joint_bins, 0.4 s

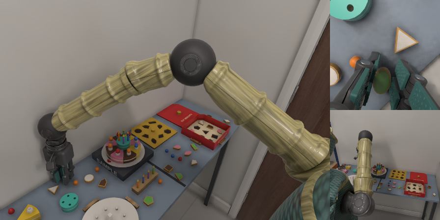R joints 124 -15 26 72 -17 -53 99, 828 165 31, 0 0 -100, 88 47 0, 26. Torso joints 509. Base. Camera 224 387 714, 51 -67 -53, -75 -65 10

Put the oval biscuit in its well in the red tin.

144 135 135 132 128 115 121 1 129 128 128 128
